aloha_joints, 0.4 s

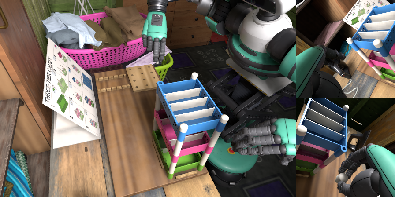R joints 128 45 -84 102 107 -68 0, 550 -54 357, 1 1 -100, 51 86 2, 12, tips 14 35 123, 24 61 125, 6 61 124, -10 43 55, -22 42 50. L joints 46 70 13 103 104 -87 -26, 519 364 360, 17 -18 -97, -67 70 -25, 96, tips 15 12 123, 21 -106 124, 4 -106 125, -12 -107 122, -28 -104 102. Torso joints 89. Base. Camera 863 449 752, -34 -61 -72, -89 45 4
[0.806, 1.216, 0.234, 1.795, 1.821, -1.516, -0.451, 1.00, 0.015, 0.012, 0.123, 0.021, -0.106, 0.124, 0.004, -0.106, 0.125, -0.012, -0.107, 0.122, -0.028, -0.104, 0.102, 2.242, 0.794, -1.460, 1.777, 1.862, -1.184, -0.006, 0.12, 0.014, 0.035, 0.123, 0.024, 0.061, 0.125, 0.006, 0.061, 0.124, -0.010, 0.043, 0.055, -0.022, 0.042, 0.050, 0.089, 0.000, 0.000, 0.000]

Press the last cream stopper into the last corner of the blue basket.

[0.806, 1.215, 0.233, 1.794, 1.821, -1.515, -0.451, 1.00, 0.015, 0.012, 0.123, 0.021, -0.106, 0.124, 0.004, -0.106, 0.125, -0.012, -0.107, 0.122, -0.028, -0.104, 0.102, 2.278, 0.506, -1.471, 1.510, 1.843, -1.177, 0.018, 0.00, 0.016, 0.053, 0.117, 0.022, 0.050, 0.121, 0.006, 0.051, 0.119, -0.010, 0.043, 0.055, -0.022, 0.042, 0.050, 0.089, 0.000, 0.000, 0.000]
